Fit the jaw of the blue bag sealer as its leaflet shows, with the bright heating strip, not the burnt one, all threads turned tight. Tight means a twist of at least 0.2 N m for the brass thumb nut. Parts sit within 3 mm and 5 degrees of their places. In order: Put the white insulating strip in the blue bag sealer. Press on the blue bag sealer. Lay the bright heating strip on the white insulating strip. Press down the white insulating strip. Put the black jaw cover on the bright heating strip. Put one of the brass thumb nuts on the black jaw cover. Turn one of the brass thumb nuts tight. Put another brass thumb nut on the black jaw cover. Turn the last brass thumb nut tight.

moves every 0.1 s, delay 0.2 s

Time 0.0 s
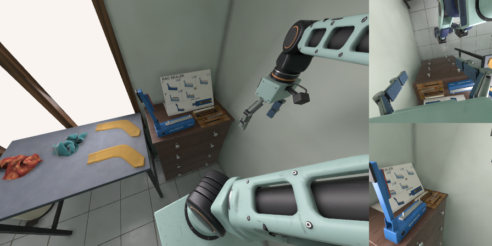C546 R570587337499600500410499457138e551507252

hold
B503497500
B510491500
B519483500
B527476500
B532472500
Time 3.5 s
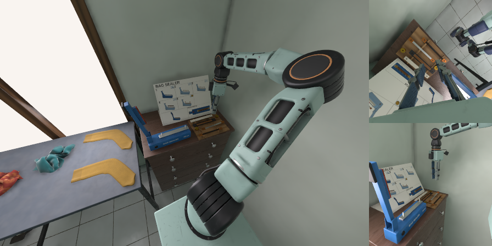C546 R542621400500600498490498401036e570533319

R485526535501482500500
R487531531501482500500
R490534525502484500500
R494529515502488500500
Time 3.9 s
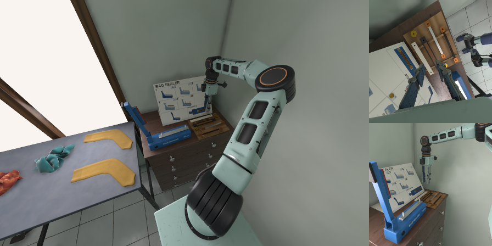C546 R534631416500600499518499402036e565548336

R498522507501493500500
R500512502
R500506501
R500502500501500500500
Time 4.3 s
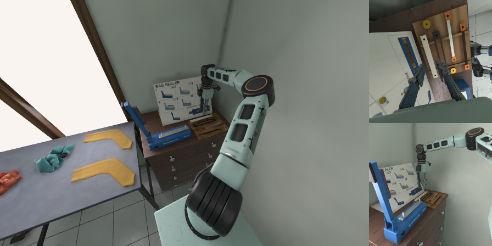C546 R531644423500600499536499407036e562558343

hold
hold
hold
hold
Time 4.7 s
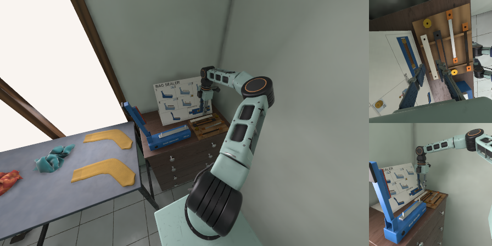C546 R531645424500600500537500407036e562558343

R500511500
R500522500
R500529500500499500500
R500528500
R500524500
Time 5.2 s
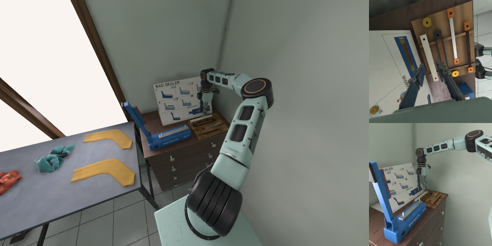C546 R531650424500600500537500407036e562560344

R500518501
R500509500
hold
hold
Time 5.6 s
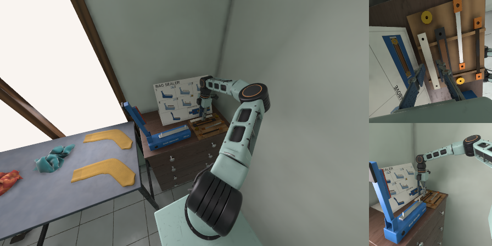C546 R531661424500600500537500407036e563566345

hold
hold
R500500500500500500478
hold
hold
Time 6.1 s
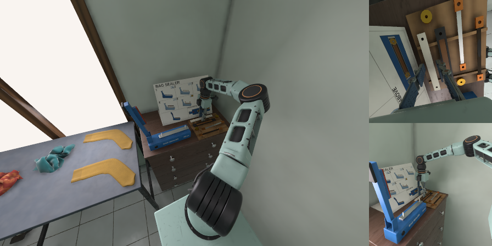C546 R531661424500600500537500407036e563566345

hold
hold
hold
R500494500
